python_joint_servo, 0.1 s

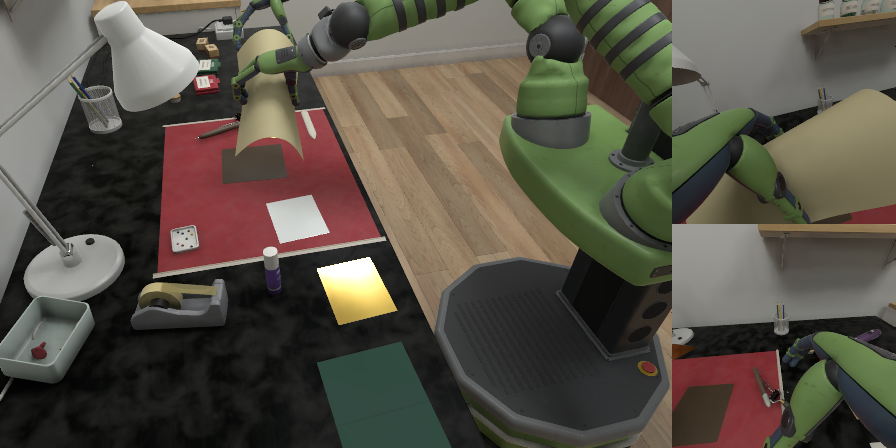R joints 68 32 52 88 -19 28 7, 679 -525 192, 19 46 -87, 93 -37 0, 118, tips 15 -28 141, 23 110 144, 6 110 144. L joints -75 76 -69 82 92 25 -19, 704 -249 186, 18 -42 -89, -98 0 -20, 94, tips 15 15 145, 23 -92 144, 6 -95 144. Torso joints 377. Camera 788 730 661, -17 -74 -65, -97 23 0
right.servo_j([1.179, 0.555, 0.905, 1.532, -0.337, 0.480, 0.123])
right.gripper.move(0.118)
right.move_thumb(0.015, -0.028, 0.141)
right.move_index(0.023, 0.110, 0.144)
right.move_middle(0.006, 0.110, 0.144)
left.servo_j([-1.301, 1.326, -1.200, 1.433, 1.598, 0.439, -0.331])
left.gripper.move(0.094)
left.move_thumb(0.015, 0.015, 0.145)
left.move_index(0.023, -0.092, 0.144)
left.move_middle(0.006, -0.095, 0.144)
torso.move(0.377)

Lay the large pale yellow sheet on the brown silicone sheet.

right.servo_j([1.179, 0.555, 0.905, 1.531, -0.336, 0.481, 0.123])
left.servo_j([-1.271, 1.423, -1.133, 1.369, 1.698, 0.363, -0.362])
left.gripper.move(0.092)
left.move_thumb(0.015, 0.014, 0.145)
left.move_index(0.023, -0.091, 0.144)
left.move_middle(0.006, -0.096, 0.144)
